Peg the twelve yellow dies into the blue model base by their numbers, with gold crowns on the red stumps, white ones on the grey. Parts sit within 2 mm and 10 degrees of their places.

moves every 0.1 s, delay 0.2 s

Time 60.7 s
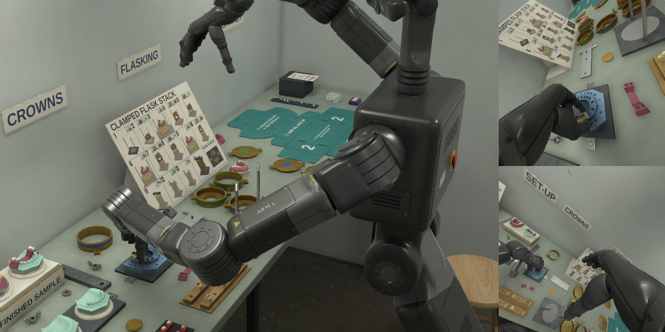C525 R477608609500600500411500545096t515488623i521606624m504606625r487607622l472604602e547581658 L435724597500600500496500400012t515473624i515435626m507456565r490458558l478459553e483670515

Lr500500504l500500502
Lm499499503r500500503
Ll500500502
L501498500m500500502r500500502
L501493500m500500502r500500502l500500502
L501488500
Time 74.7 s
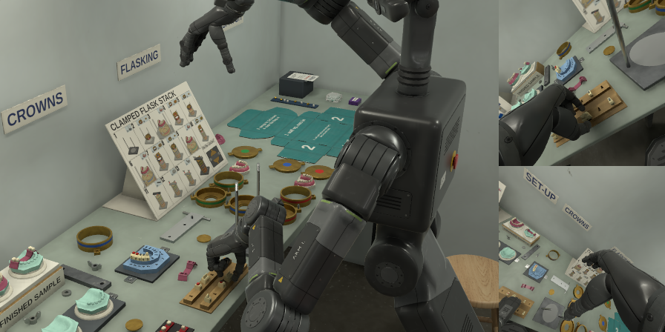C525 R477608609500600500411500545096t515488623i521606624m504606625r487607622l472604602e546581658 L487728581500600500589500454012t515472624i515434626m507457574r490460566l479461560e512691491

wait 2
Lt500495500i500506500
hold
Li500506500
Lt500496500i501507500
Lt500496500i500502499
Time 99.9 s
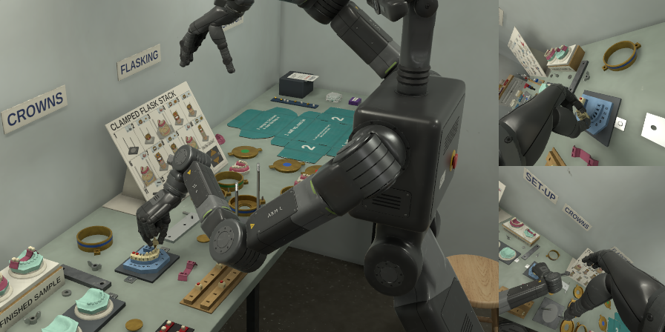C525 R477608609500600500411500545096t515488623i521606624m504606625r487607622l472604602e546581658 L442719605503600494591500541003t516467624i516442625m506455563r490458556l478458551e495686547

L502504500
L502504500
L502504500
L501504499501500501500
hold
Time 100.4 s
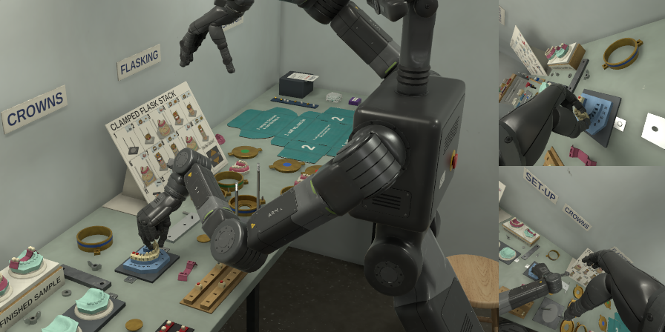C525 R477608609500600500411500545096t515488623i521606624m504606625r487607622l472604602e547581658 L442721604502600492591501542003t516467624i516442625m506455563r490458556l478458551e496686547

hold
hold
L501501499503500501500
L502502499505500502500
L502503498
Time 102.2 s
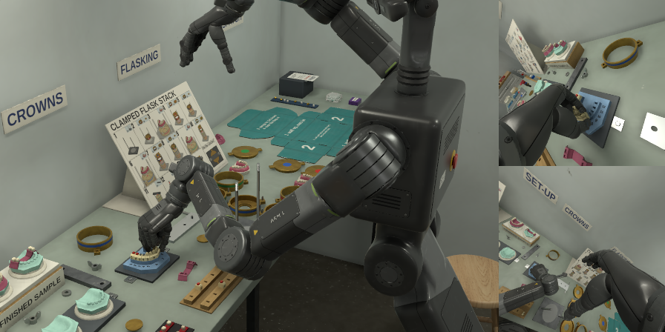C525 R477608609500600500411500545096t515488623i521606624m504606625r487607622l472604602e546581658 L442724604500600498591501542006t516469624i516440625m506455563r490458556l478458551e497689544

Lt499501500i499497500m500501505r500502503l500501501
Lm500501504r500502506l500502505
Lt499500500i499498500m500501507r500501505l500502504
Lm500500505r500500503l501501506
Lm500500505r500500502
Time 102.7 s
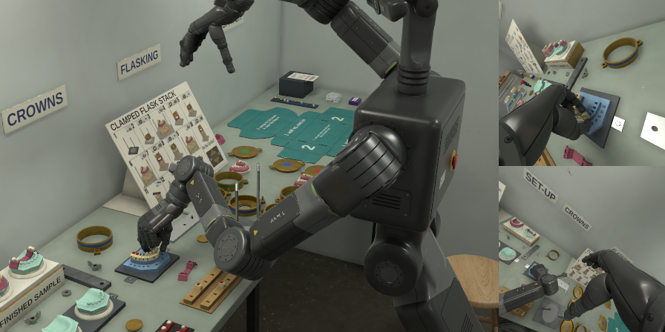C525 R477608609500600500411500545096t515488623i521606624m504606625r487607622l472604602e546581658 L442724604500600498591501542010t516471624i516436625m507456567r490460559l478459552e497689544

Lr500500502l501500504
L501497500m500500502r500500502l500500502
L501493500m500500502r500500502e496496498
L501486500r500500502
L504476500501501500500r500500502
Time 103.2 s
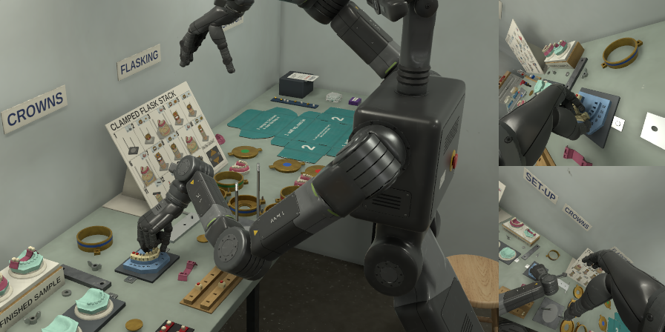C525 R477608609500600500411500545096t515488623i521606624m504606625r487607622l472604602e546581658 L442724604500600498591501542011t515471624i515434625m507457573r490460564l479461559e497689544

L510467499501504500500
L526469496500512500500
L543477493500521500500
L558489490500530500500e507513459
L564495489500536500500e509512453
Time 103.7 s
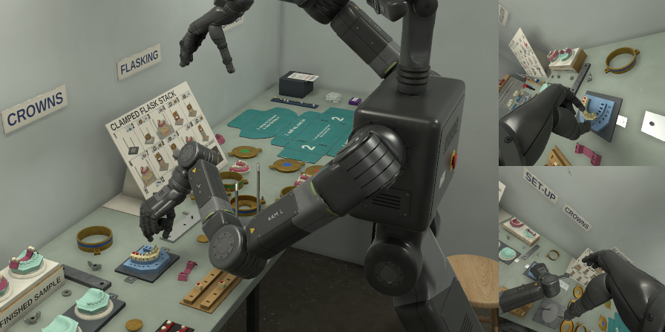C525 R477608609500600500411500545096t515488623i521606624m504606625r487607622l472604602e547581658 L446713604499600499593501536011t515471624i515434625m507457574r490460566l479461559e495687541

L567499489500539499500e510509452
L567500490500539498500e512506455
L564502490500534498500e511504462
L558504491500527499500e511504470
L546508493500517499500
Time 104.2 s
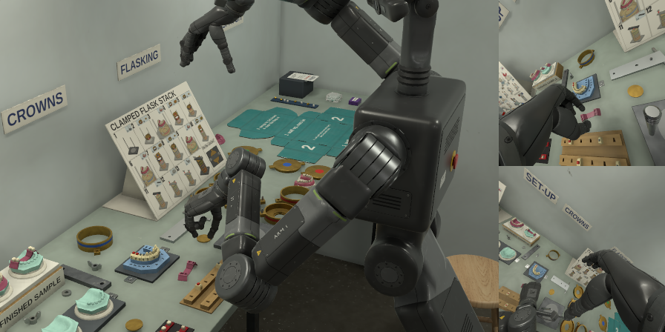C525 R477608609500600500411500545096t515488623i521606624m504606625r487607622l472604602e546581658 L475710598499600500598501479011t515471624i515434625m507457574r490460566l479461559e499692520

L530512496500508499500
L516518499
L507522500
L502517501
L501510500
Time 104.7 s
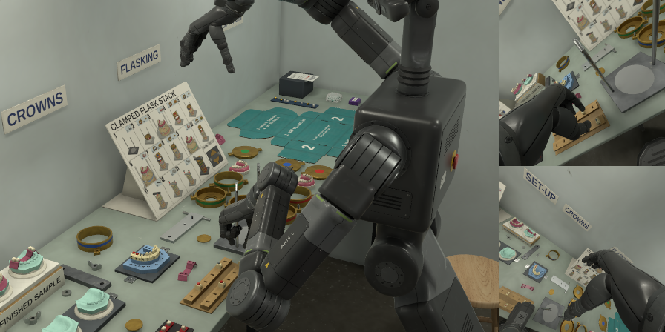C525 R477608609500600500411500545096t515488623i521606624m504606625r487607622l472604602e546581658 L495715595500600500589500454011t515471624i515434625m507457574r490460566l479461559e505695511

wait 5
L501499501
hold
hold
L501499501
hold
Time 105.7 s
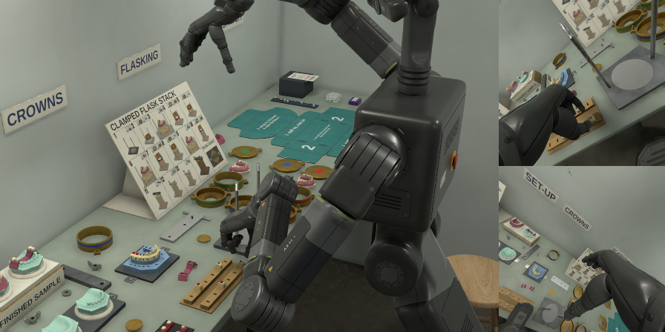C525 R477608609500600500411500545096t515488623i521606624m504606625r487607622l472604602e546581658 L495720595501600500589500454011t515471624i515434625m507457574r490460566l479461559e507696509

hold
L501504501
L501510501
L501517501500501501500
L501519501
L501515501
L502509500
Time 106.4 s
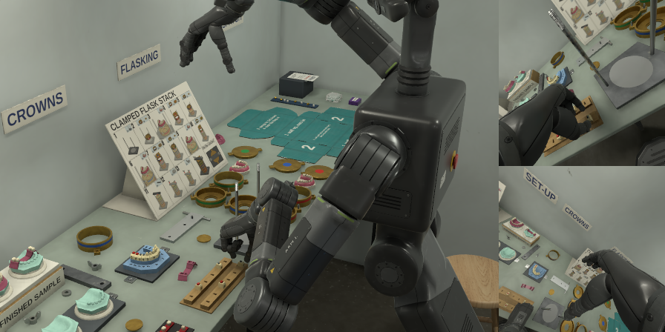C525 R477608609500600500411500545096t515488623i521606624m504606625r487607622l472604602e546581658 L495725595500600500589500454011t515471624i515434625m507457574r490460566l479461559e508696508

L501503500
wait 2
Lt500498500i500503500
Lt500496500i500505500
Lt500496500
Lt500496500i501505500
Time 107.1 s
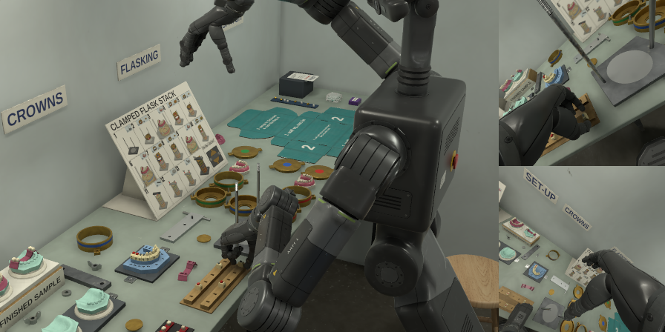C525 R477608609500600500411500545096t515488623i521606624m504606625r487607622l472604602e546581658 L495728595500600500589500454010t515471624i515435625m507457574r490460566l479461559e510697507

Lt500496500i501505500
Lt500498500i500503500
Lt500496499i500504499m500500499
Lt501492497i501508497m500500497r500500498l500500498
Lt501489496i502511496r500500497l501500497
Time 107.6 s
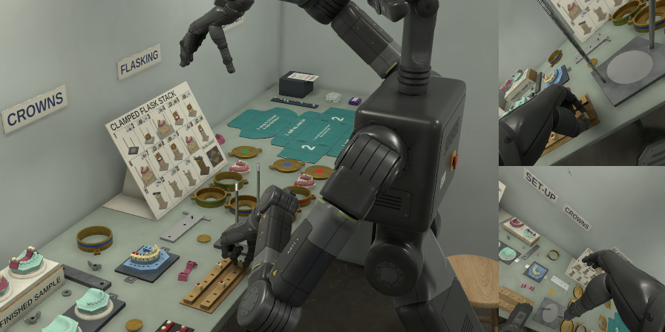C525 R477608609500600500411500545096t515488623i521606624m504606625r487607622l472604602e546581658 L495728595500600500589500454004t515468625i516440626m507457574r490460566l479461559e510697507

Lm500500497
Lt501488497i502511496m500500497r500500497l501499498
Lm500500497r500500497l500500498
L501498500t501489497m500500497l500500498
L501495500m500500497r500500497l500500498
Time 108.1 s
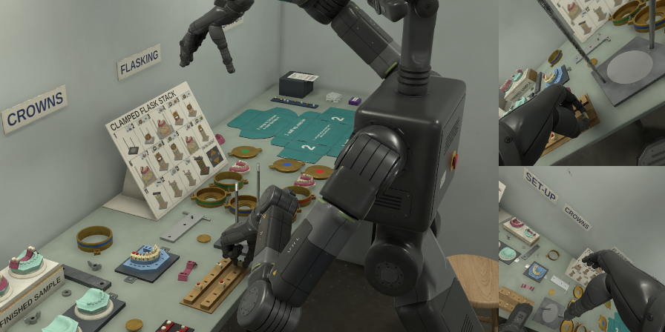C525 R477608609500600500411500545096t515488623i521606624m504606625r487607622l472604602e546581658 L495728595500600500589500454002t515466624i516441625m507456570r490460563l479460556e510697507

L500490501
L498480502500498500500m500500497r500499497l500499498e491496507
L493471502500495500500
L477468505499485500500m500500497l500499498
L459472509498473500500m500499498r499499498
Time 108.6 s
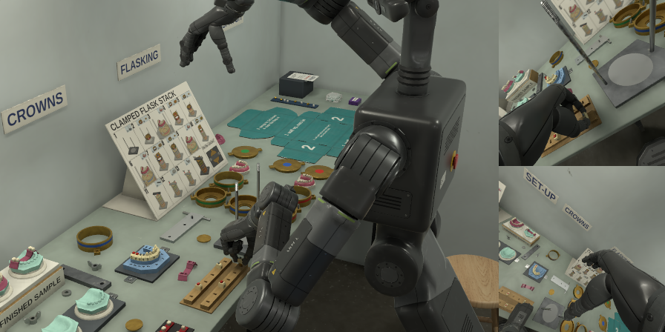C525 R477608609500600501411500545096t515488623i521606624m504606625r487607622l472604602e546581658 L494725595500600500589500454002t515466624i516441625m507456566r490460559l479460553e508696508

L443481513497461500500
L438489515497456500500e481489557
L448495514497462500500e460464539
L460496509498471501500m500499499r500498499e449446521
L467497504498476501500e456447514
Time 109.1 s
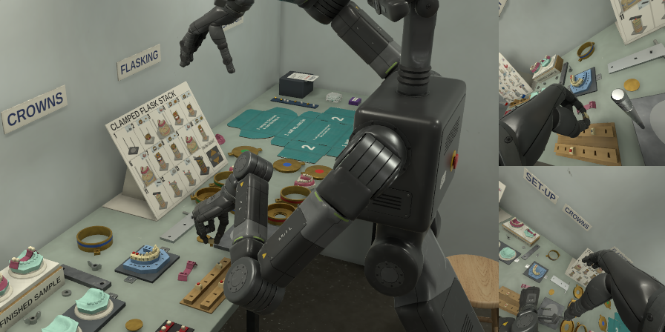C525 R477608609500600501411500545096t515488623i521606624m504606625r487607622l472604602e546581658 L474714600501600497600499500003t515466624i516441625m507455563r490458556l478459551e502695528

L470497503499478500500e473460518
L466497506499477500500e483468525
L455497509499473500500e490473535
L453502511499474499500e497480539
L465511508499483499500
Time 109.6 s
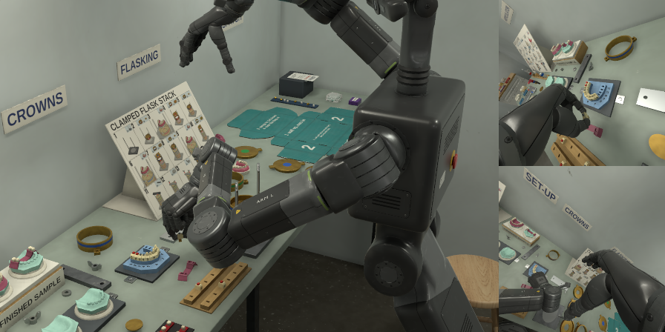C525 R477608609500600501411500545096t515488623i521606624m504606625r487607622l472604602e547581658 L456713603503600495590500543003t515466624i516441625m507454562r490457556l478459551e484673539

L481516504
L493514500500499501500
L499508499
hold
hold
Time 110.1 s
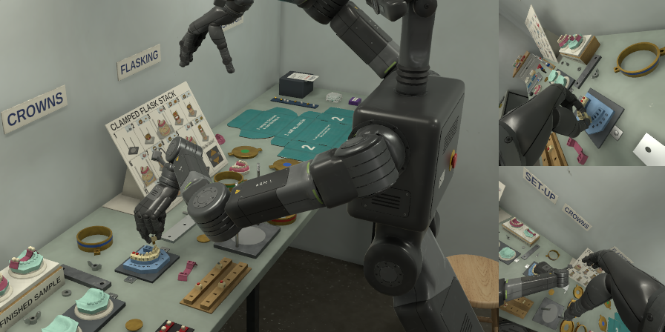C525 R477608610500600500411500545096t515488623i521606624m504606625r487607622l472604602e547581658 L440718606505600494577500564003t515466624i516441625m507454562r490457556l478459551e484668551

hold
hold
hold
hold
hold
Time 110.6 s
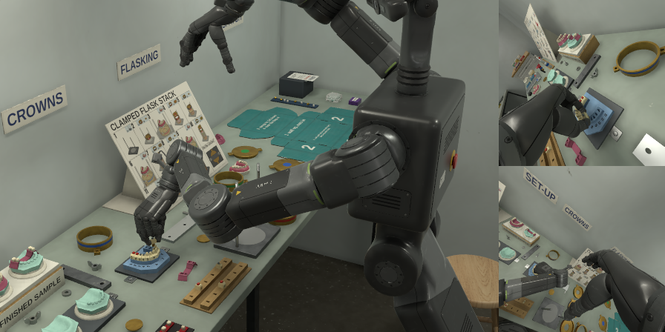C525 R477608609500600500411500545096t515488623i521606624m504606625r487607622l472604602e547581658 L440719606505600495577500564003t515466624i516441625m507454562r490457556l478459551e485669551

hold
hold
L502499499
hold
Lt502488497l500499500
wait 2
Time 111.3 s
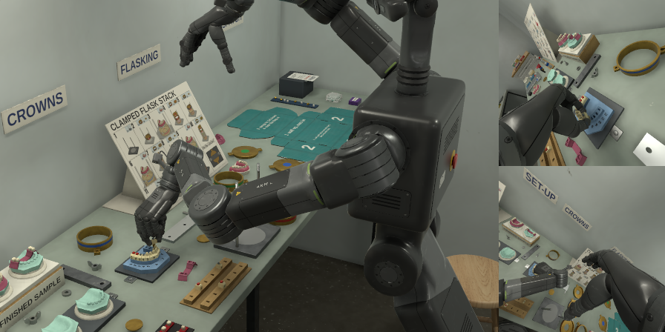C525 R477608609500600500411500545096t515488623i521606624m504606625r487607622l472604602e547581658 L441719606505600495577500564003t515466624i516441625m507454562r490457556l478459551e484669550

L501500501498499502500
L502501501497498503500
L502503502
L502504501
L501504500
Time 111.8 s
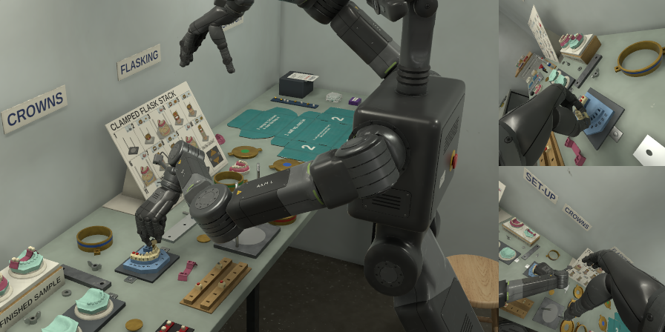C525 R477608609500600500411500545096t515488623i521606624m504606625r487607622l472604602e547581658 L441720606502600492576503565003t516466625i516441625m507454562r490457556l478458551e485669552

L501504499
L501504499501500501500
L502504499
L502501500501500501500
L501500500
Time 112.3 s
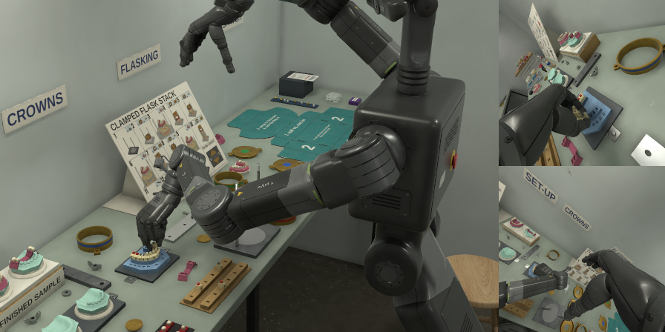C525 R477608609500600500411500545096t515488623i521606624m504606625r487607622l472604602e547581658 L441722606502600493576503565003t516466625i516441625m507454562r490457556l478458551e486670552

hold
hold
hold
L502500499502500502500
L502502498504500503500
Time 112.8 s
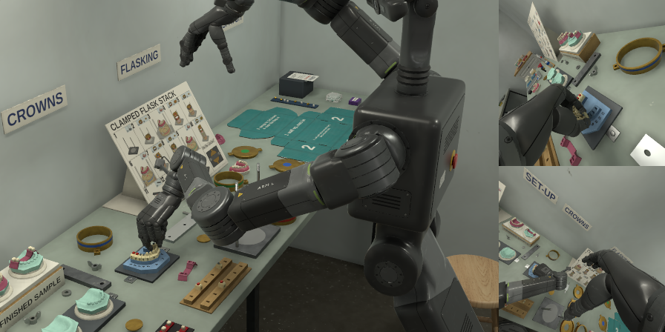C525 R477608609500600500411500545096t515488623i521606624m504606625r487607622l472604602e547581658 L441723606501600493576503565003t516466625i516441625m507454562r490457556l478458551e486671552

L502503498504500503500
L501503499
hold
hold
hold
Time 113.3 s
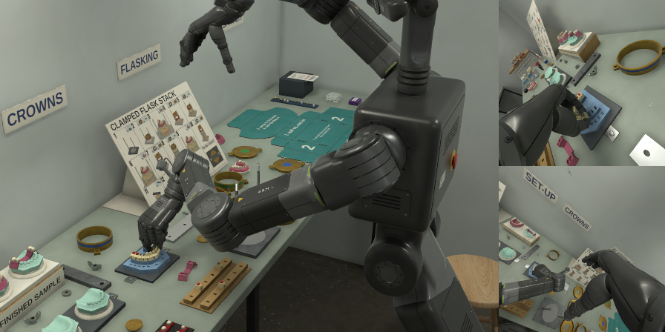C525 R477608609500600500411500545096t515488623i521606624m504606625r487607622l472604602e547581658 L441724606498600498575503566003t516466625i516441625m507454562r490457556l478458551e486673549

hold
Lt501491497i501508498
Lt500497499i500503499
Lt500501500i500499500
Lt500501500i500499500
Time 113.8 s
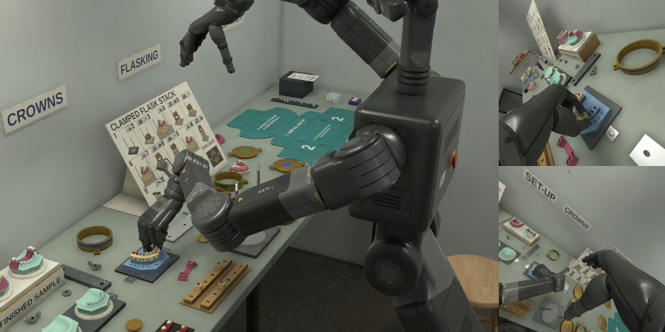C525 R477608609500600500411500545096t515488623i521606624m504606625r487607622l472604602e547581658 L441724606498600498575503566003t516466624i516441625m507454562r490457556l478458551e486673549

Lt500502500i500498500
Lt500502500i500498500
Lt500504500i499496500m500500502r500501501l500501501
Lm500503504r500501502l500500503
Li499497500m500501504r500502506l500501504
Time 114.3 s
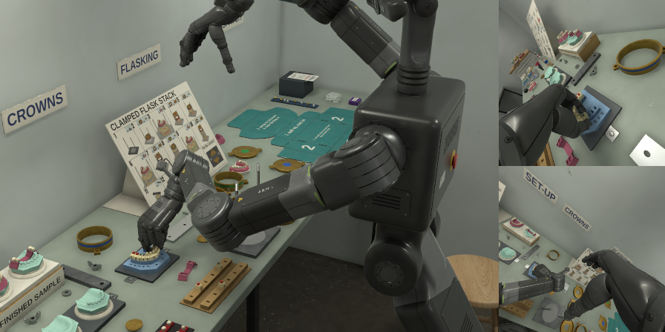C525 R477608609500600500411500545096t515488623i521606624m504606625r487607622l472604602e547581658 L441724606498600497575503566008t516469625i516439625m507454562r490457556l478458551e486673549

Lm499501507r500501504l501502506
Lm499500504r500502506l501502503
Lr500501505l501501502
Lm500500502l500500502
hold
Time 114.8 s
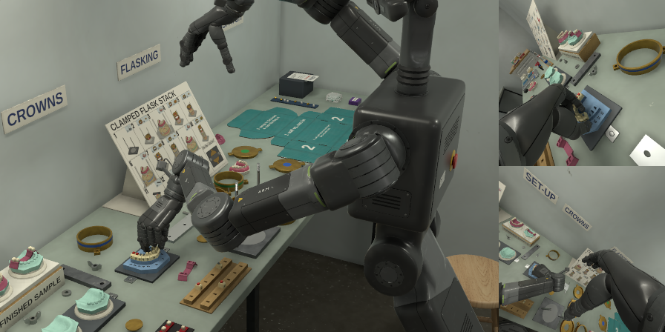C525 R477608609500600500411500545096t515488623i521606624m504606625r487607622l472604602e547581658 L441724606498600498575503566011t516472625i515435626m506456570r490459562l478460557e486673549

L501497500m500500502r500500501
L501492500m500500502r500500501
L502485500m500500502l501501501
L506473499500503501500m500500502
L512465497500509500500m500500502
L525469492501523500500e489493465
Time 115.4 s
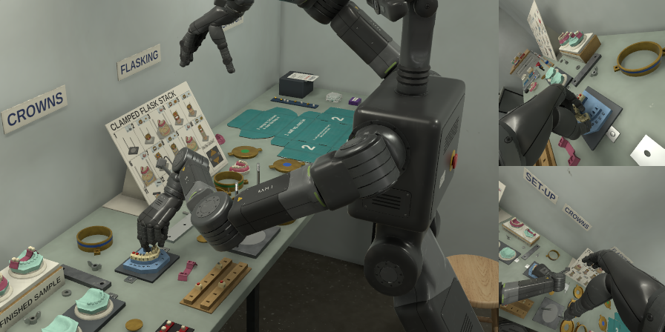C525 R477608609500600500411500545096t515488623i521606624m504606625r487607622l472604602e547581658 L441722606498600497575503566011t516472625i515435626m506457572r490460566l478460559e486672549

L538480488501536499500e491497449
L548491484500546499500e494498439
L553496483500550498500e498497437
L555500483500552498500e502493437
L555501484500551498500e505490441
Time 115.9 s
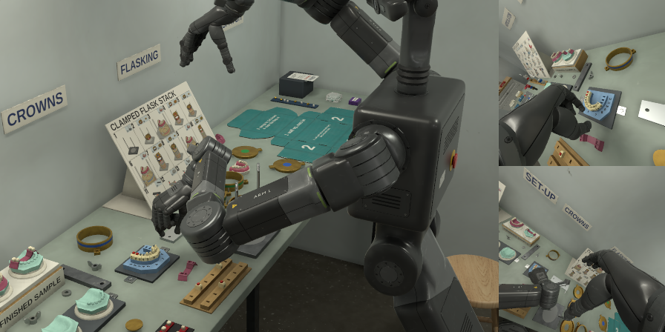C525 R477608609500600500411500545096t515488623i521606624m504606625r487607622l472604602e547581658 L454710602497600500596503528011t516472625i515435626m506457574r490460566l479461560e482670531

L551504485500541499500
L543508488500526499500
L528516493500513499500
L513523497
L504522500
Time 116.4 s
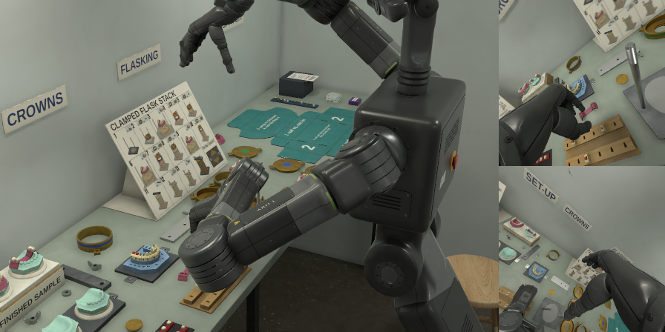C525 R477608609500600500411500545096t515488623i521606624m504606625r487607622l472604602e546581658 L478712594499600501591501458011t516472625i515435626m506457574r490460566l479461560e484667506

L501514501
L501506501
hold
hold
hold
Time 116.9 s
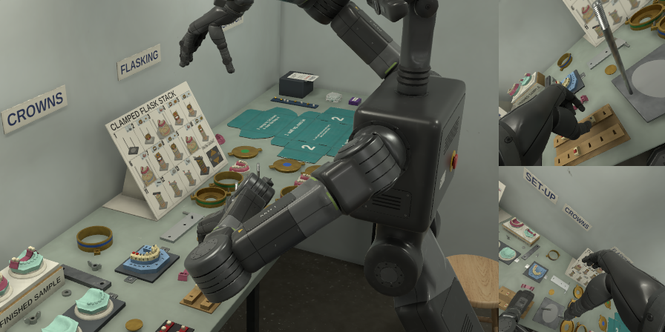C525 R477608609500600500411500545096t515488623i521606624m504606625r487607622l472604602e546581658 L481720593500600501589501454011t516472625i515435626m506457574r490460566l479461560e486671504

hold
hold
hold
L501499501
hold
hold
L501498501
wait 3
L501504500
L501510500
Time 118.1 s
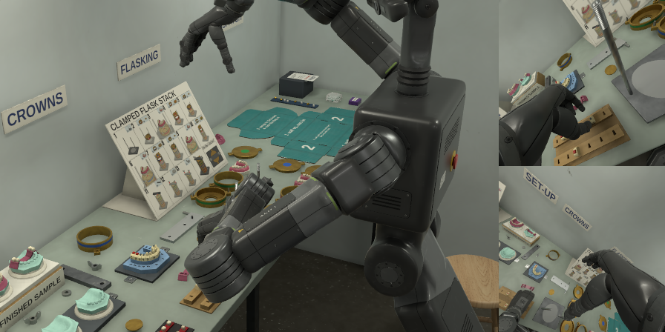C525 R477608609500600500411500545096t515488623i521606624m504606625r487607622l472604602e546581658 L481720593500600501589501454011t516472625i515435626m506457574r490460566l479461560e486671504

L502516500499500500500
L502518501e502505502
L502514501
L501508500
L501502500
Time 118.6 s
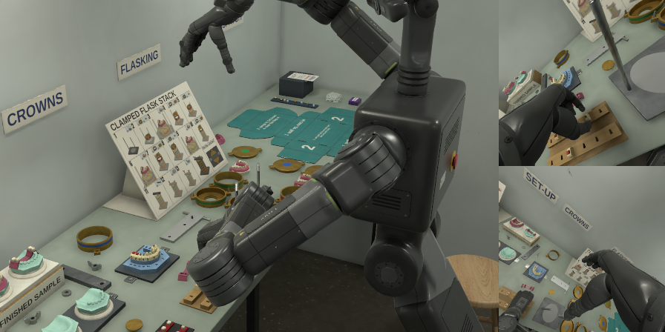C525 R477608609500600501411500545096t515488623i521606624m504606625r487607622l472604602e546581658 L481727593500600500589500454011t516472625i515435626m506457574r490460566l479461560e487673504

hold
hold
Lt499496500i500503500
Lt499494500i500506500
hold
Lt500494500i501506500
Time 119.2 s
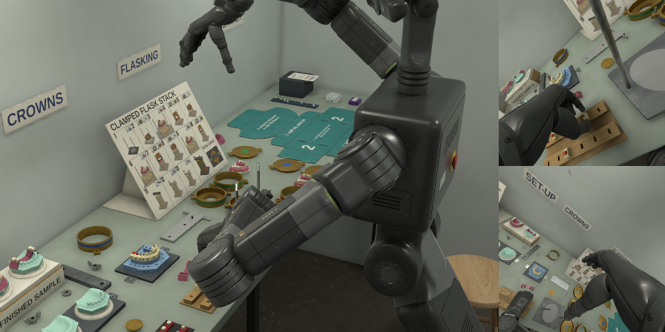C525 R477608609500600501411500545096t515488623i521606624m504606625r487607622l472604602e546581658 L481728593500600500589500454009t515471625i515436626m506457574r490460566l479461560e488673504

Lt501500500i501506500
Lt500497499i500503499
Lt501493498i501506498m500500499r500500499l500500499
Lt501487496i501509496m500500497r500500497l500500497
Lt501486496i502511496l501500497
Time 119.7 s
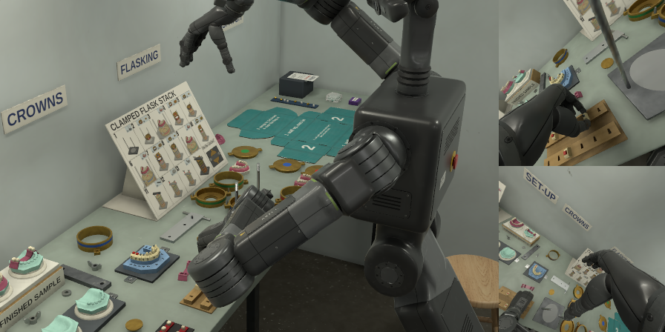C525 R477608609500600500411500545096t515488623i521606624m504606625r487607622l472604602e546581658 L481728593500600500589500454004t515468625i516441626m506457574r490460566l479461560e488673504

Lm500500497r500500497
Li502511496m500500497r500500497l501499497
Lm500500497
Lm500500497r500500497
L501495500t502487496m500500497r500500497l500500498
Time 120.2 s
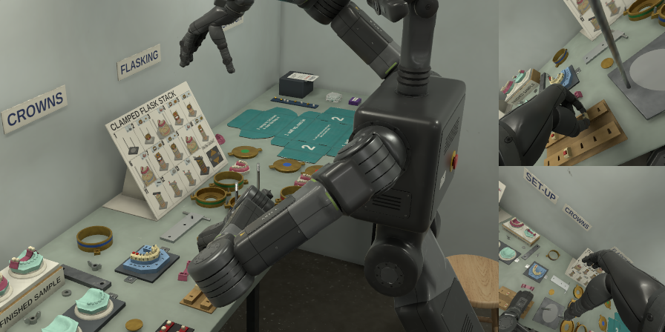C525 R477608609500600500411500545096t515488623i521606624m504606625r487607622l472604602e546581658 L481728593500600500589500454002t514467625i516442625m506457570r490460562l479460555e488673504

L501490501500499500500
L499479502500497500500m500500497r500499497l500500498
L494471504499493500500
L480468508499479500500m500500497l500499499
L467474513498465500500e489500543
